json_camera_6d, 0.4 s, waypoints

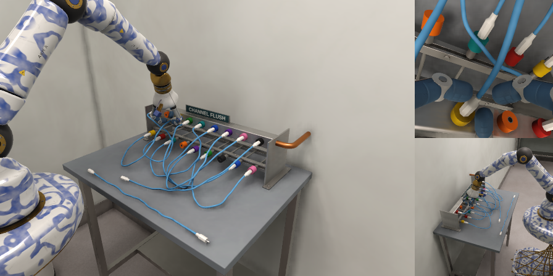R -143 -66 1078, 6 69 73, -76 -44 48, 21, tips 0 -20 133, 15 9 132, -16 9 132. Base. Camera 511, 0 -91 -41
{"arm": {"position": [-0.143, -0.066, 1.078], "rotation": [-0.649, 0.577, -0.495, -0.759, -0.444, 0.477], "gripper": 0.021, "thumb": [0.000, -0.020, 0.133], "index": [0.015, 0.009, 0.132], "middle": [-0.016, 0.009, 0.132]}, "base": [0.000, 0.000, 0.000]}

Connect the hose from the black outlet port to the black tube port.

{"arm": {"position": [-0.178, -0.067, 1.026], "rotation": [-0.568, 0.589, -0.575, -0.822, -0.370, 0.433], "gripper": 0.029, "thumb": [0.000, -0.022, 0.132], "index": [0.020, 0.011, 0.133], "middle": [-0.019, 0.011, 0.133]}, "base": [0.000, 0.000, 0.000]}
